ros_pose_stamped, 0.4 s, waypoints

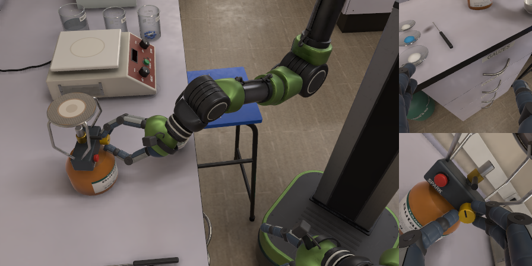R 626 -441 108, 58 -79 -18, -38 -46 80, 15, tips 0 -17 145, 12 16 146, -12 15 146. L 620 -56 59, 29 -80 -53, -96 -21 -21, 126, tips 0 75 145, 12 -74 147, -12 -74 147. Camera 919 51 724, -52 -42 -74, -64 77 1
right_pose: {position: {x: 0.6262, y: -0.4412, z: 0.1077}, orientation: {x: 0.768, y: 0.007, z: 0.375, w: 0.520}}
right_gripper: {position: 0.0149}
right_thumb: {thumb_x: 0.0000, thumb_y: -0.0166, thumb_z: 0.1445}
right_index: {index_x: 0.0115, index_y: 0.0157, index_z: 0.1463}
right_middle: {middle_x: -0.0115, middle_y: 0.0151, middle_z: 0.1461}
left_pose: {position: {x: 0.6203, y: -0.0560, z: 0.0590}, orientation: {x: 0.650, y: -0.585, z: 0.429, w: 0.228}}
left_gripper: {position: 0.1261}
left_thumb: {thumb_x: 0.0000, thumb_y: 0.0752, thumb_z: 0.1454}
left_index: {index_x: 0.0115, index_y: -0.0741, index_z: 0.1465}
left_middle: {middle_x: -0.0115, middle_y: -0.0741, middle_z: 0.1465}

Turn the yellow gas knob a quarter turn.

right_pose: {position: {x: 0.6262, y: -0.4413, z: 0.1080}, orientation: {x: 0.755, y: 0.123, z: 0.257, w: 0.591}}
right_gripper: {position: 0.0006}
right_thumb: {thumb_x: 0.0000, thumb_y: -0.0059, thumb_z: 0.1406}
right_index: {index_x: 0.0115, index_y: 0.0071, index_z: 0.1434}
right_middle: {middle_x: -0.0115, middle_y: 0.0062, middle_z: 0.1431}
left_pose: {position: {x: 0.6201, y: -0.0561, z: 0.0584}, orientation: {x: 0.649, y: -0.585, z: 0.430, w: 0.228}}
